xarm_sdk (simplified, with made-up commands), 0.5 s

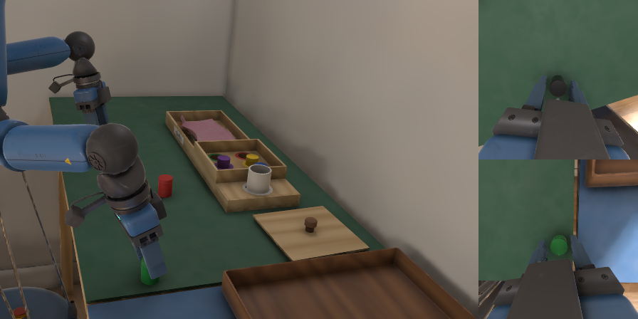R 324 -422 33, 30 5 -95, 18 -98 0, 48. L 307 186 32, 22 -11 -97, -49 -87 -1, 46. Base. Camera 156 -1178 563, 35 85 -39, 94 -33 11
right.set_servo_cartesian([323.6, -421.9, 32.7, 179.8, -17.9, 10.4])
right.set_gripper_position(430)
left.set_servo_cartesian([306.5, 186.0, 32.0, -179.4, -14.1, -29.6])
left.set_gripper_position(417)
base.move(0.0, 0.0, 0.0)

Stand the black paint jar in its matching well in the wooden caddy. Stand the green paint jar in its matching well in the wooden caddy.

right.set_servo_cartesian([323.7, -421.9, 32.5, 179.8, -17.9, 10.4])
right.set_gripper_position(394)
left.set_servo_cartesian([306.5, 186.0, 32.2, -179.4, -14.1, -29.6])
left.set_gripper_position(344)
base.move(-0.1, 0.1, 0.0)
